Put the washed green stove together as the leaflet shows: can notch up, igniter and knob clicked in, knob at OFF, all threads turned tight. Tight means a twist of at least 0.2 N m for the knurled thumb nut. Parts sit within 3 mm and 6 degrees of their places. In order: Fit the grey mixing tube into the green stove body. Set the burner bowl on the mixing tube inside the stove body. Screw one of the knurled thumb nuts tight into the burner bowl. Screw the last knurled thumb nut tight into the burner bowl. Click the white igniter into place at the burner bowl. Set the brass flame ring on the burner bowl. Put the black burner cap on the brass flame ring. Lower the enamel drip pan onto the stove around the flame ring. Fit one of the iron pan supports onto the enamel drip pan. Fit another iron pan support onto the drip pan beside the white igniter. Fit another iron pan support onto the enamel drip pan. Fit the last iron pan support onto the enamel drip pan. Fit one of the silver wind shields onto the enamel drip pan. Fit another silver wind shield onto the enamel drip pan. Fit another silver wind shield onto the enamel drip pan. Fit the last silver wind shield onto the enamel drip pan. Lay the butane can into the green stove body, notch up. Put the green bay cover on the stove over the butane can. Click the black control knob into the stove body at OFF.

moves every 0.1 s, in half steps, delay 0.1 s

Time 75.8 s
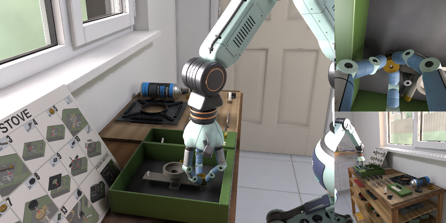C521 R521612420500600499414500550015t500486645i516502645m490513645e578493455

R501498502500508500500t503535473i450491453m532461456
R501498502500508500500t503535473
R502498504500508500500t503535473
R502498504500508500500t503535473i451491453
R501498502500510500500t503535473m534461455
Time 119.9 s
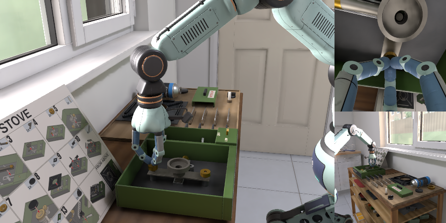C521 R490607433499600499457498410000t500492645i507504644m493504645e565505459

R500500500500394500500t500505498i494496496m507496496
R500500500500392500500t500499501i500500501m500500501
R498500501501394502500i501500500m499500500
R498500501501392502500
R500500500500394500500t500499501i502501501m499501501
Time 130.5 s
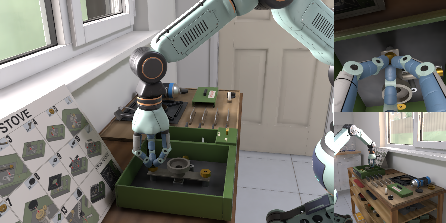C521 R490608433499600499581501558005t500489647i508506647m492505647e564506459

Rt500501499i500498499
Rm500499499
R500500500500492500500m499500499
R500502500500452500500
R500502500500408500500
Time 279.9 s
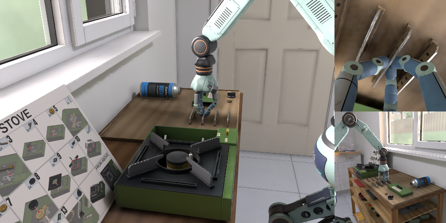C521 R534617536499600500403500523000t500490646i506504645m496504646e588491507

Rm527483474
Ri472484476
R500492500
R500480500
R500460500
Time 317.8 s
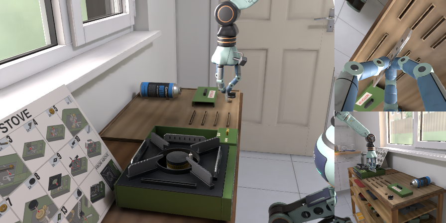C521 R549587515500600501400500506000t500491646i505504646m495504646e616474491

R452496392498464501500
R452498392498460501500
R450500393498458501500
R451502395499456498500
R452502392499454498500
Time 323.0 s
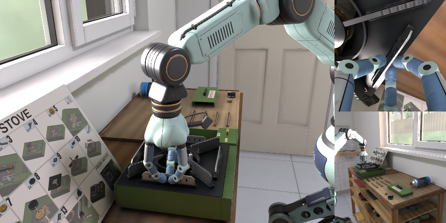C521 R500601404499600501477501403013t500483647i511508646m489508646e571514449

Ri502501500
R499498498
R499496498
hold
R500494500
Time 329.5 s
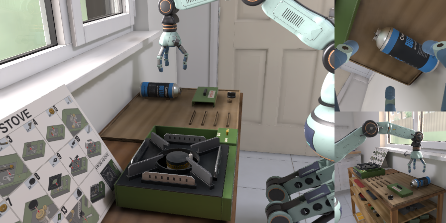C521 R505587600500600500403500523104t500440647i552530646m448530647e583510563

hold
R492500502
R481504507
R472528507
R468552507
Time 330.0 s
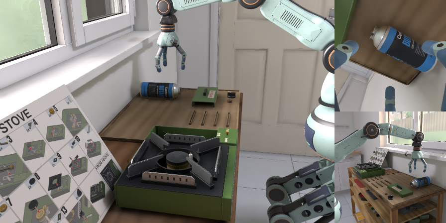C521 R502589600500600500403500523104t500440647i552530646m448530647e580515564

R478562504
R492558502
R498534501
R500512500
hold
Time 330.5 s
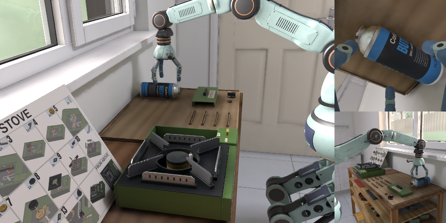C521 R499601601500600500403500523104t500440647i552530646m448530647e577522566

hold
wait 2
Rt500494502
Rt500484498
Rt500473493
Rt500470488
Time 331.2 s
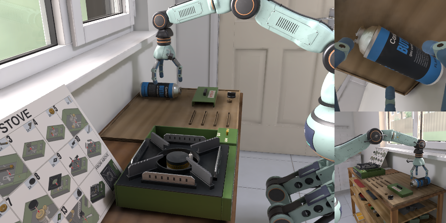C521 R499601601500600500403500523111t500429647i552530646m448530647e577522565

Rt500477490
Rt500484492
Rt500489495
Rt500491495
Rt500491494
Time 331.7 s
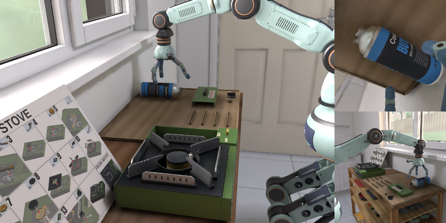C521 R499601601500600500403500523133t500396633i552530646m448530647e577522565

Rt500491493
Rt500496495
Rt500499498
hold
R498508501501500502500
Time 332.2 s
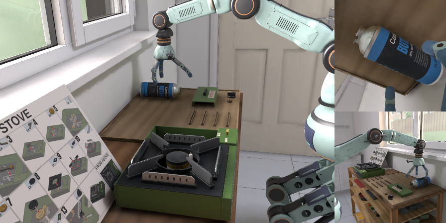C521 R499601601500600500403500523138t500388626i552530646m448530647e577522565

R497518504
R497528504500498500500
R498534501
R500532500
R500526500
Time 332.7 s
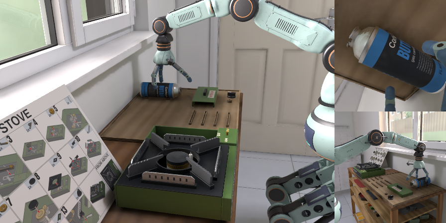C521 R498607601499600500402499522138t500388626i552530646m448530647e576524566

R500520500
R500514500
R500508500
R500506500
hold
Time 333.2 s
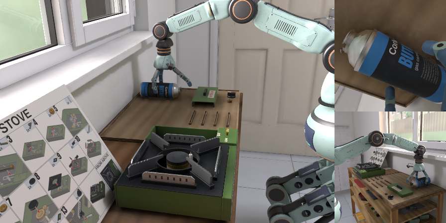C521 R498612601499600500402499522138t500388626i552530646m448530647e575525566

hold
R500500500
hold
Ri492495500m510495500
Ri479487500m522488500
Ri486492504m516491503
Ri477487497m523486496
Ri475486493m525486493
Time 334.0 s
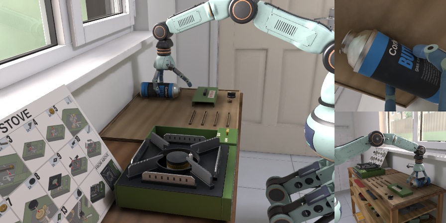C521 R498612601499600500402499522119t500388626i540522648m461522648e575526566

Ri475488493m525488493
Ri476494495m524493495
Ri477497495m524497495
hold
hold
R500492500
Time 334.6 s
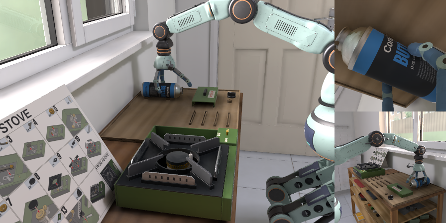C521 R498612601499600500402499522113t500388626i538515648m462515648e575525566

R500480500
R500458496
R501436488
R505416469499500498500
R509410446
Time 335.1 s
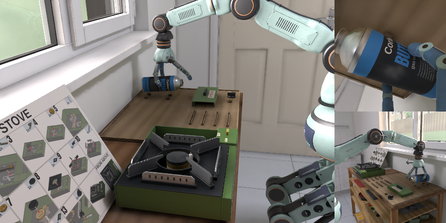C521 R498602599499600500402499522113t500388626i538515648m462515648e576522565

R511422423500500496500
R514440406
R514460397498502496500
R516472392498502496500
R515484390497500495500
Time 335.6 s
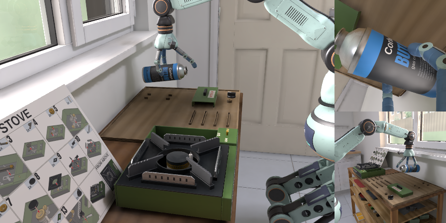C521 R502585576503600499403503523113t500388626i538515648m462515648e582507554

R516490387497500495500
R516496387497500495500
R516498387497500495500
R516498387497500495500
R516498387497500495500
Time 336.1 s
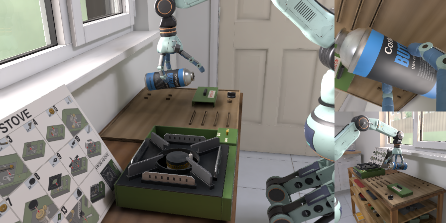C521 R506584544508600498403508523113t500388626i538515648m462516648e586500541

R516498387498500496500
R516498387498500496500
R516498387497500495500
R516498387497500495500
R515500390498500496500
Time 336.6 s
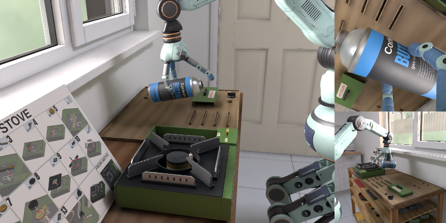C521 R512584510513599497404513523113t500388626i538515648m462516648e587499527

R514502388498500496500
R514506388498500496500
R515512390498500496500
R516520396498502496500
R514528406
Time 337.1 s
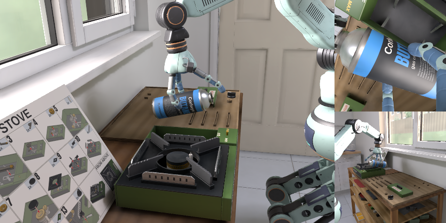C521 R515586483516599496404516523113t500388626i538515648m462516648e585502516

R509538436497500499500
R505546464
R501546488
R501542497
R501524502500500500500
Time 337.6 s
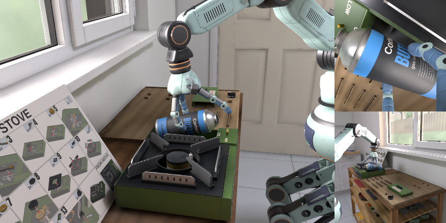C521 R517598470517598495404518523113t500388626i538515648m462516648e582508509

hold
hold
R500498500
hold
R500502500
R502506499501500502500
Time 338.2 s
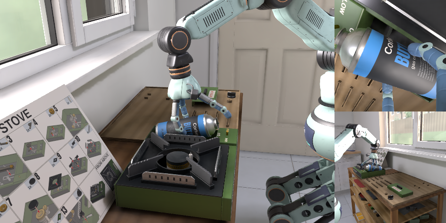C521 R517600470517598495404518523113t500388626i538515648m462516648e581510508

R503510501
R502508499
R500508500
R500508500
R500508500
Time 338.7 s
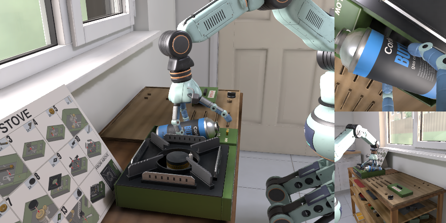C521 R518603470517598496404517523113t500388626i538515648m462516648e581510508

R500506500
R500506500
hold
R500498500
hold
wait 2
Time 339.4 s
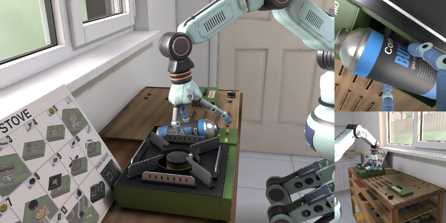C521 R518604470517599496404517523113t500388626i538515647m462516648e581510508

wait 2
Ri507504500m493505500
R501500502i511506499m485508499
Ri514508499m480511498
Ri507506500m489507499
Ri502504500m497504500
Ri497502501m507498501
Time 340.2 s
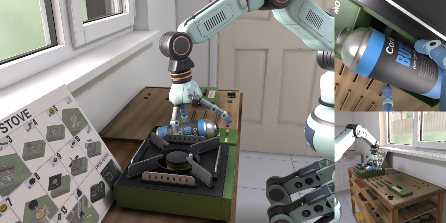C521 R518603470516599496404517523132t500388626i547521647m446525647e581510508

Ri493501501m509496501
Ri489499501m507496500
Ri487498501m509495500
R499502498i496497500m510494500
Ri499496500m510495500
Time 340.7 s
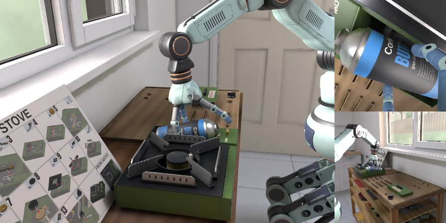C521 R518604470516599496404517523123t500388626i539520648m451522647e581510508

Ri504496499
Ri507498498
Ri505501499
Ri501503500
hold
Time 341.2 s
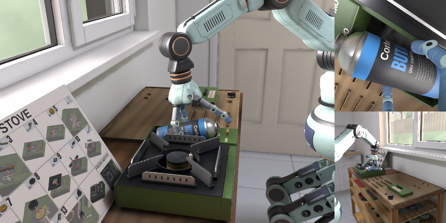C521 R518604471517599496404517524125t500388626i544517647m452521648e581510508

R501500497
R504496498498500501500
R507492496
R522486494495500503500
R541482493491500504500i499501500
R557482494488498508500
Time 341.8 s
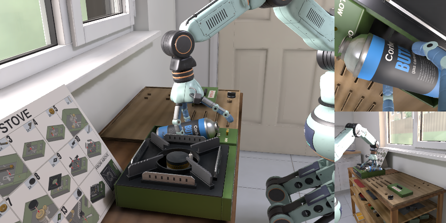C521 R520602470515599494404516523121t500388626i543519647m457519648e583507509

R565486493487498509500
R561494493487500506500
R553500494489500505500
R538502495491498504500
R523500498i499501500
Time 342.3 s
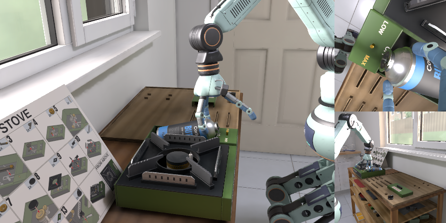C521 R537600468508598483403511521119t500388626i542520647m460518647e597491515

R511500499i499502500
Ri499502500
Ri499502499
hold
hold
R499500498499504498500
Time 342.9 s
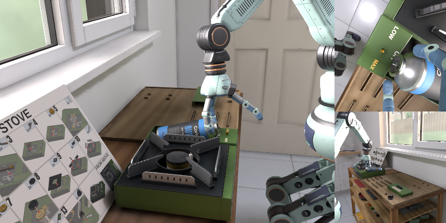C521 R539600467508598482403511520119t500388626i541523646m460518647e597491516

R499500494499508498500
R499500494499506498500
R499498498
hold
hold
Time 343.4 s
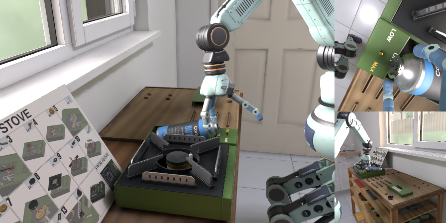C521 R538599467508598481404513524119t500388626i541523646m460518647e597491515

Ri497499500m509500498
Ri495497502m508500501
Ri495497502m510498499
Ri489494498m511495497
Ri489494498m511494497
Ri489494497m510494496
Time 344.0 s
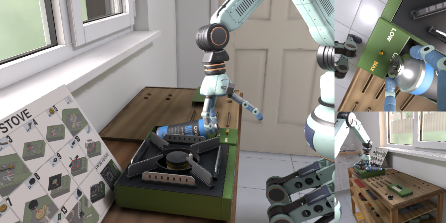C521 R538599467508598481404513524107t500388626i535520647m472516646e597491516

Ri490494497m509495497
Ri490494496m510495495
Ri489496496m510495495
Ri488497496m510496496
hold
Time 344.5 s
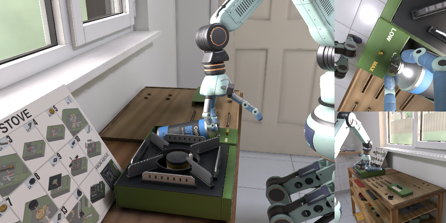C521 R538599467508598481404513524093t500388626i525513644m479511643e597491515

hold
R500500500504500498500
R497498499506500499500
R495496498511500499500
R490494498513498498500
R488494499514498497500
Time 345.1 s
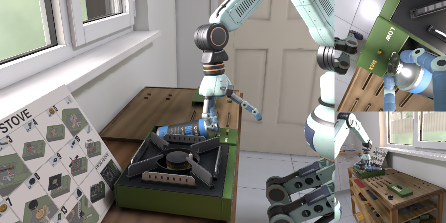C521 R537599466510599488404512524092t500388626i524511644m478510644e596493513

R488494499514500497500
R490496498509500500500
R489500501
R493508504501500502500
R495512503500500504500
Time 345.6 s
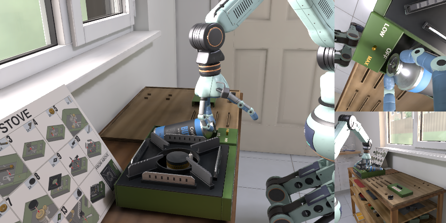C521 R535599467510599495404511524092t500388626i525511644m478510644e594495511

R498514501501500506500
R502516499502500508500
R504518498502502508500
R502518499503502510500
R502520499503500510500
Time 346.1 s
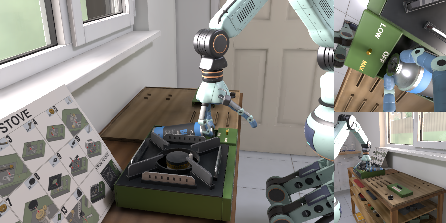C521 R534603467504600496403505524092t500388626i525511644m478510644e594495510

R502520499502500508500
R502518499502500508500
R501518502503500510500
R501510502
hold
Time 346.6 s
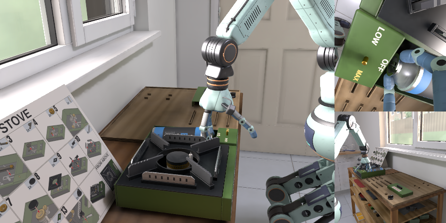C521 R535609467496600498403496524092t500388626i525511644m478510644e595495509

hold
R498502501
R496504500501500502500
R496506500502500504500
R496506502500500504500
R499506503500502504500
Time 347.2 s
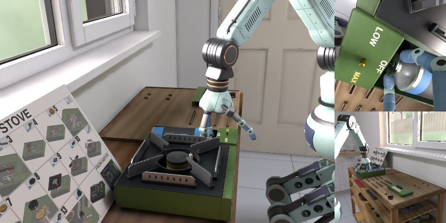C521 R534609467494600498403495524092t500388626i525511644m478510644e595495509

Rm507499497
R501504502
hold
hold
Ri504502500m494503500
Ri506503500m495503499
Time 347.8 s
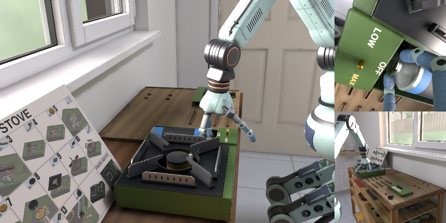C521 R534610467492600499403492525092t500388626i525510644m479510643e595495509

Ri506503499m495503498
Ri506504499
Ri505504500m492503501
Ri504503501m489503503
hold
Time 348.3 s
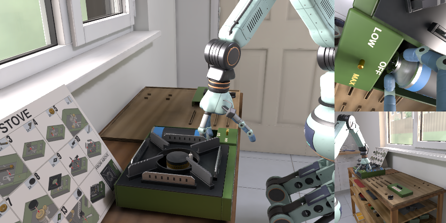C521 R534610467492600499403492525096t500388626i530513643m479511640e595495509

hold
hold
R501498502i496495502m494502504
R500492500500500500500i495493502m491502505
R500484500i495494501m491502505
R500476500i499500499m495501503
